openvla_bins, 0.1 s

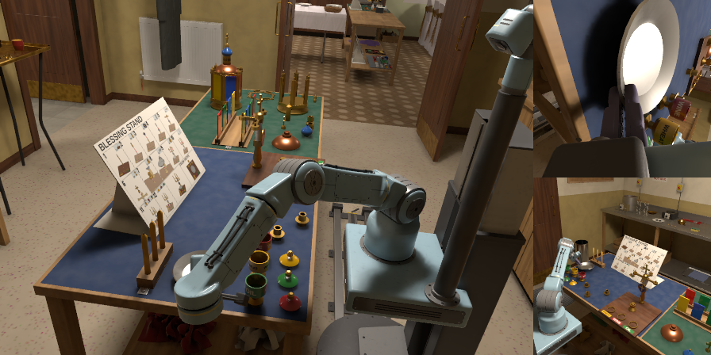R -152 259 976, -13 18 98, -3 -98 18, 3. Base. Camera 731, 6 -88 -48

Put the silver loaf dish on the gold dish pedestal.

129 118 127 128 128 128 0 128 128 128
